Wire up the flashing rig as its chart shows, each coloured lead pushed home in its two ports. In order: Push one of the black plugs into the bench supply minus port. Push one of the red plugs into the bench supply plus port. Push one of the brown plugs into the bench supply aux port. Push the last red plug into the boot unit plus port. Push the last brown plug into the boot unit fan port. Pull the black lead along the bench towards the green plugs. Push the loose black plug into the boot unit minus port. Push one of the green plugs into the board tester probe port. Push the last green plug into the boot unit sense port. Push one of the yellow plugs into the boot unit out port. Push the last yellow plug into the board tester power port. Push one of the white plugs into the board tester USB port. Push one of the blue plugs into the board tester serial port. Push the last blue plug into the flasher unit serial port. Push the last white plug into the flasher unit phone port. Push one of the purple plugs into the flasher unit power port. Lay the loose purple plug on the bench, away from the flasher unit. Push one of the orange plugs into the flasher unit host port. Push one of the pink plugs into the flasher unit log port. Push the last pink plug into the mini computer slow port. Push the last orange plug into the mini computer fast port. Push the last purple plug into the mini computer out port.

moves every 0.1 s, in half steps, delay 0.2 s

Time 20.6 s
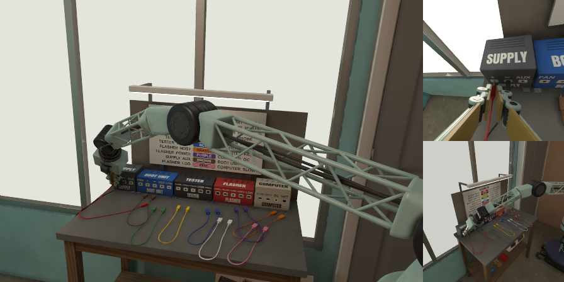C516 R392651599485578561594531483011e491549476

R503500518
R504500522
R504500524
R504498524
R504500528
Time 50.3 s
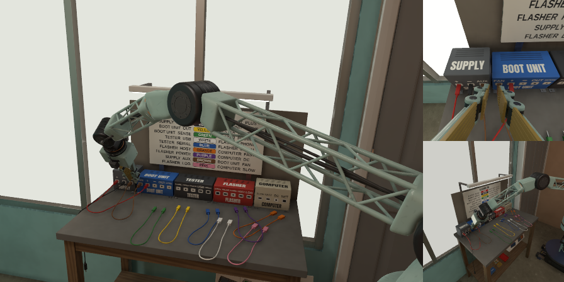C516 R412644590510580559591516463022e491535471

R462504473499526525500
R460506472497526524500
R463506471495526524500
R460506472495524524500
R460504472497524524500
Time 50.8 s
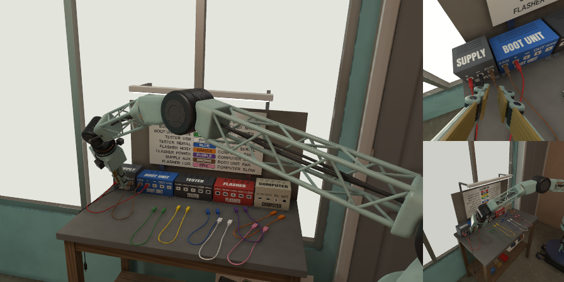C516 R401645582506583555573534440022e487540468

R460504472499526525500
R460506472499526525500
R460504472497524526500
R460506472495524526500
R461504470495524524500
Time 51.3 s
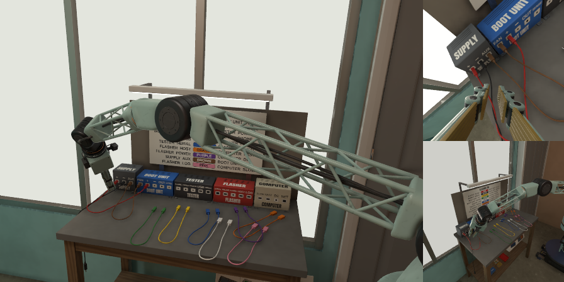C516 R391646575501585553549546426022e484543465

R460506472497526524500
R460504472499526527500
R460504472499524525500
R459502469499524525500
R458504471497526526500
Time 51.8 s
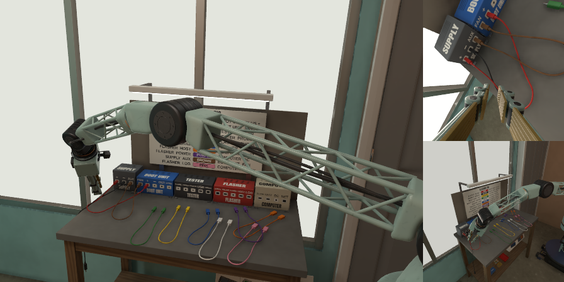C516 R380647567494585552517552416022e481545461

R462504473495526524500
R460504472495524524500
R460506472497522524500
R465504476500522523500
R471504479501518519500
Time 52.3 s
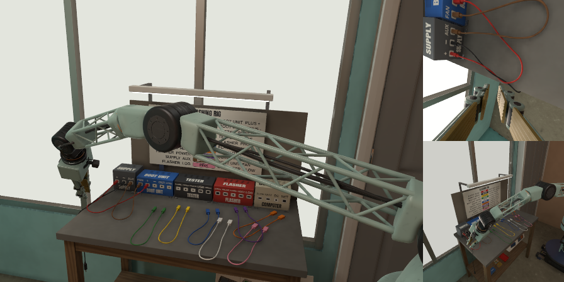C516 R369649559487585551484549415022e478547456

R479502486502512513500
R490500493502506507500
hold
R500500500499500502500
hold
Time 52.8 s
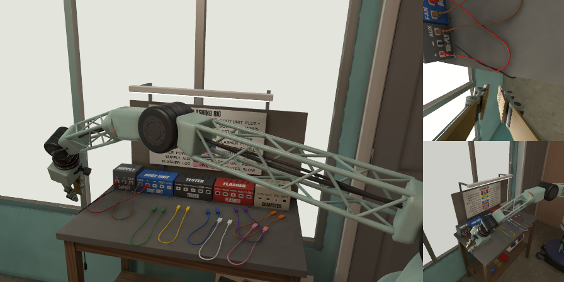C516 R365649555485583554470548418022e476547453

hold
R500500500500500500540
R500500500500500500540
R500500500500500500540
R500500500500500500530
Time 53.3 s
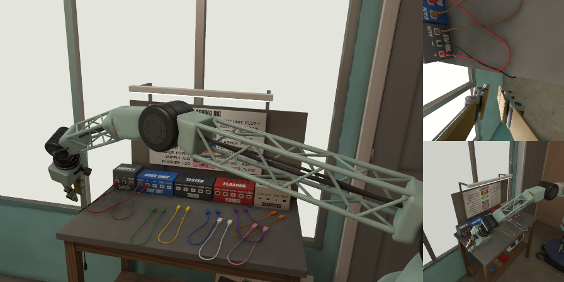C516 R365649555484583554470548418035e476546453

hold
hold
R498506499
R497528497
R493552496
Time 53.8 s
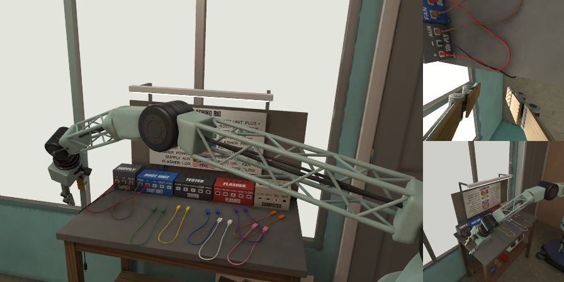C516 R365649555484583554470548418065e476546453

R492568498
R494570498501498502500
R496562499
R500550500
R500540500
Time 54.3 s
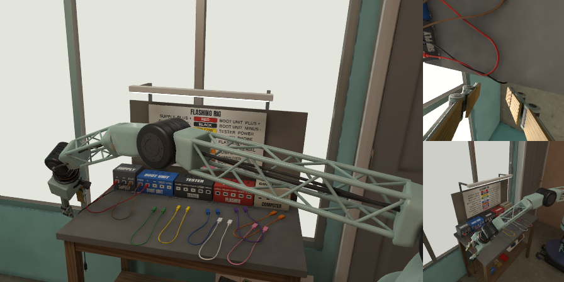C516 R363666555484583554470548417065e474560453

R500524500
R500510500
R500504500
hold
hold
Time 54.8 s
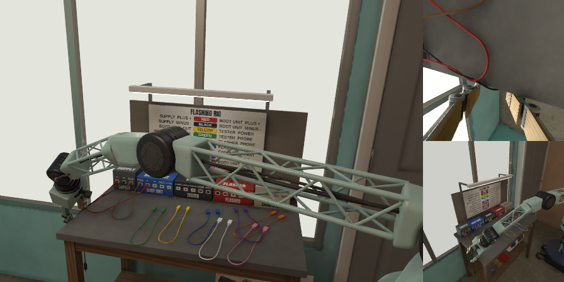C516 R363672555483583554470548417065e474564453

hold
R499500496
R501500490
R501500488501500498500
R499500489
R499500489
R501498490
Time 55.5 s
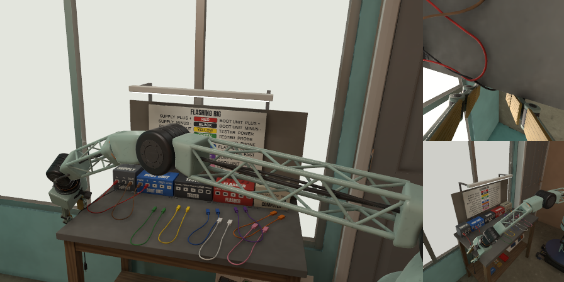C516 R363672553483582554470548418065e474562452

R498498491
R498500491499500498500
R499500489
R499500489
R499500489
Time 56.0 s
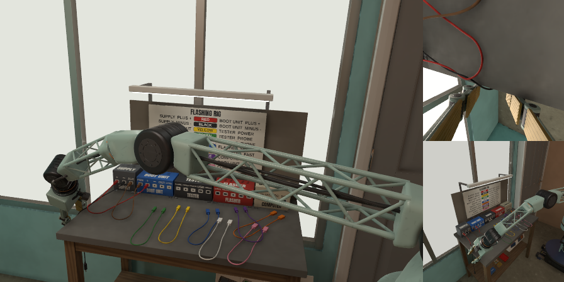C516 R363672550484583554470548417065e473561451

R501500502
hold
hold
hold
R500500500
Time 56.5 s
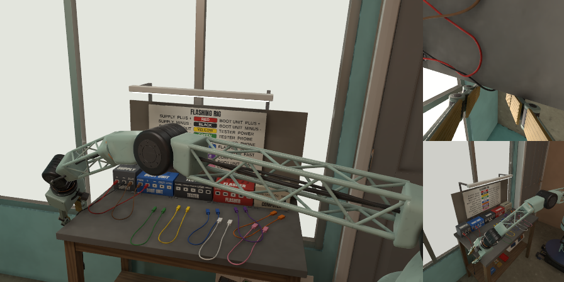C516 R363672550485583554471548417065e473561451

hold
hold
R502498509
R503498520499500502500
R504498524
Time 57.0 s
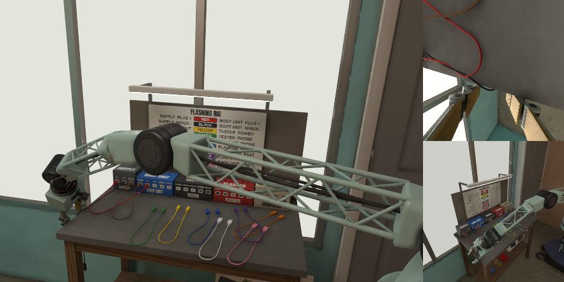C516 R363672550484583554471548417065e473561451

R504500524
R504500524501500502500
R504502524
R504500522
R503502520
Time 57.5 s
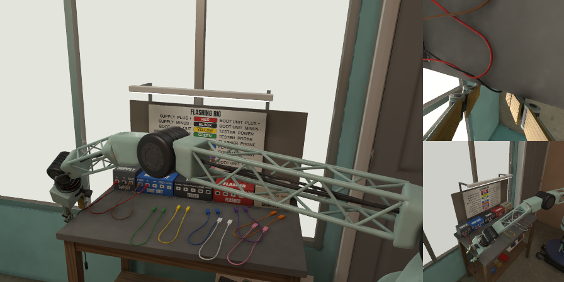C516 R364671557483583554469547417065e475565455

R502500513501500502500
hold
hold
hold
hold
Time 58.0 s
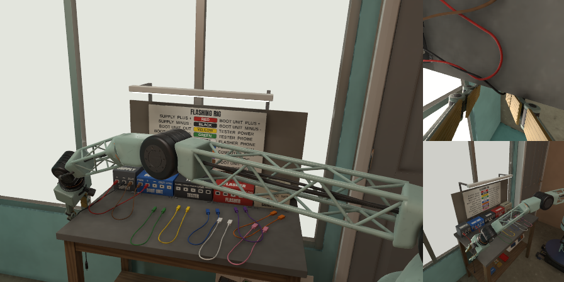C516 R365672560482582554469547418065e476566456

hold
hold
R499504504500500500460
R498508506500500500460
R499508504500500500460
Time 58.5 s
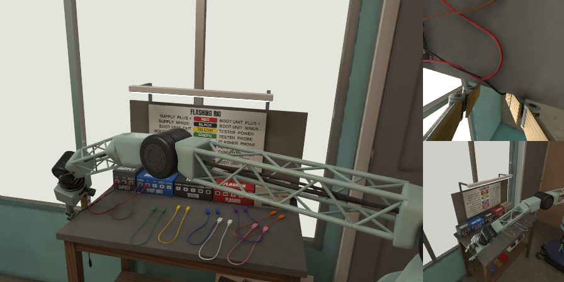C516 R365672560482582554469548418065e476566456

R500502500500500500460
R500500500500500500460
R500502500502500501471
hold
hold
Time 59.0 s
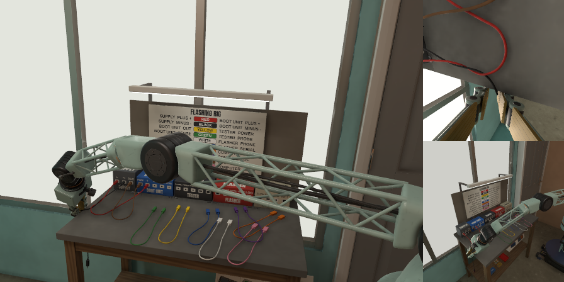C516 R365673561483583554469547417007e476569457

hold
hold
hold
hold
R498500499
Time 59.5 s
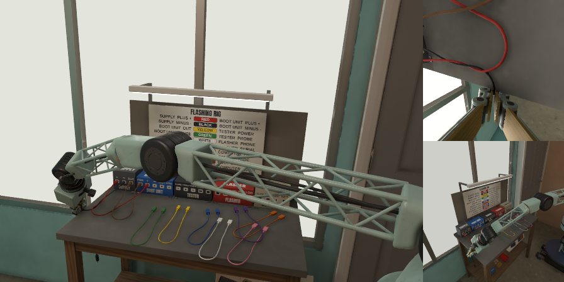C516 R364673560482582554469548418002e476568456

hold
R498500499
hold
hold
hold
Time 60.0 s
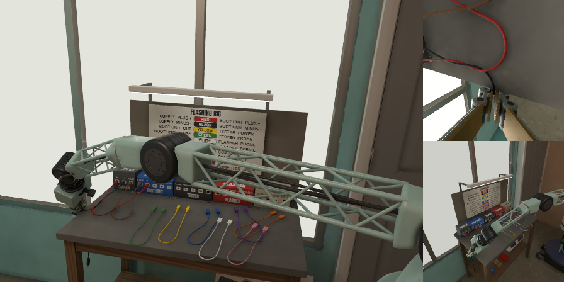C516 R364673560482582554469548418002e476569456

hold
hold
hold
hold
hold
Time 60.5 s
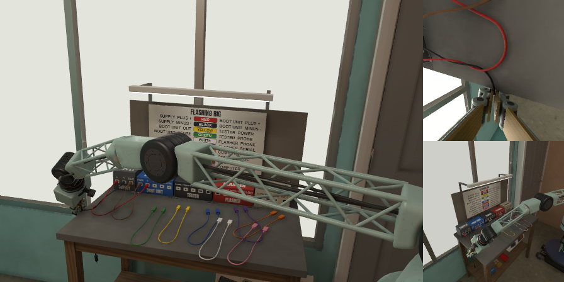C516 R364673560482582554469548418002e476569456

hold
hold
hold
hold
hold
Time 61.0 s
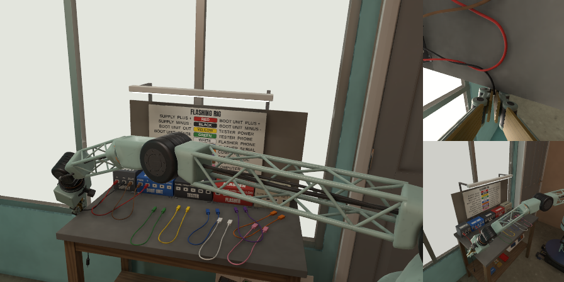C516 R364673560482582554469548418002e476569456

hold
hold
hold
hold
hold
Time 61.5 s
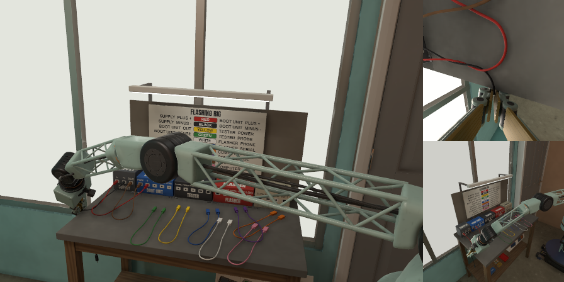C516 R364673560482582554469548418002e476569456

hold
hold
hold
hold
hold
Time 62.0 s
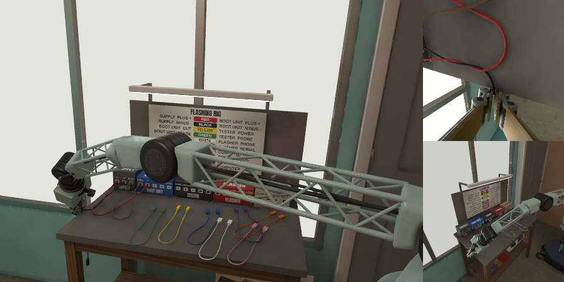C516 R364673560482582554469548418002e476569456

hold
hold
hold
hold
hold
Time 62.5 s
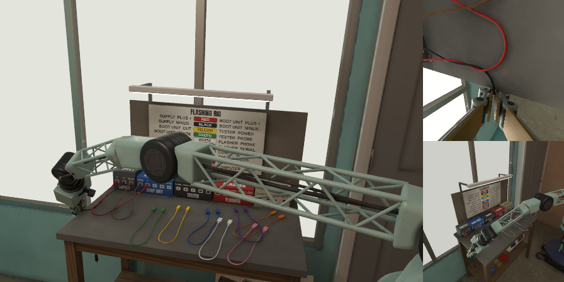C516 R364673560482582554469548418002e476569456

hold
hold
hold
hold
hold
